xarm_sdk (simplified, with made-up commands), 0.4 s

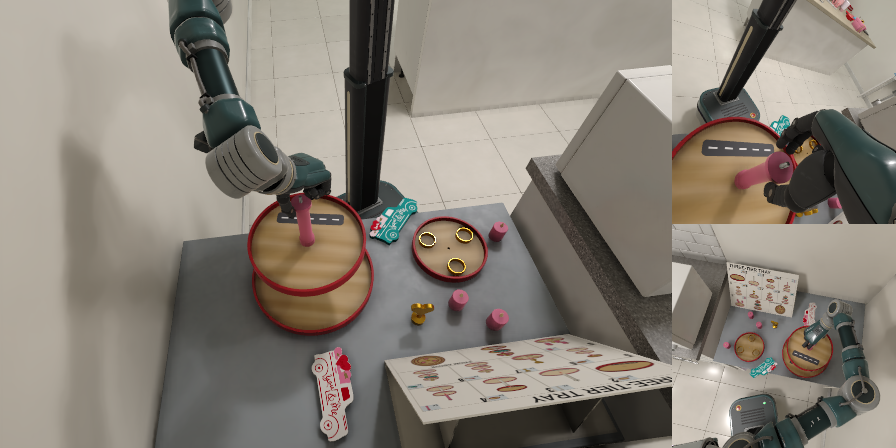R 390 -470 1066, 0 1 -100, -46 89 0, 44, tips 15 17 125, 23 76 126, 6 77 125, -10 40 66, -21 39 60. Base. Camera 791 -610 1579, -51 27 -81, 50 87 -3
arm.set_servo_cartesian([390.1, -469.8, 1066.2, 179.8, 0.3, -152.9])
arm.set_gripper_position(390)
arm.move_thumb(15.5, 17.1, 124.8)
arm.move_index(23.3, 75.8, 125.7)
arm.move_middle(5.9, 76.5, 125.4)
arm.move_ring(-9.9, 40.5, 66.1)
arm.move_little(-21.4, 39.5, 59.5)
base.move(0.0, 0.0, 0.0)

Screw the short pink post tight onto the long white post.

arm.set_servo_cartesian([389.9, -470.2, 1066.1, 179.9, 0.3, -152.9])
arm.set_gripper_position(295)
arm.move_thumb(14.8, 20.1, 124.8)
arm.move_index(23.3, 66.4, 125.7)
arm.move_middle(5.9, 68.5, 125.4)
arm.move_ring(-9.9, 40.5, 66.3)
arm.move_little(-21.2, 39.5, 59.6)
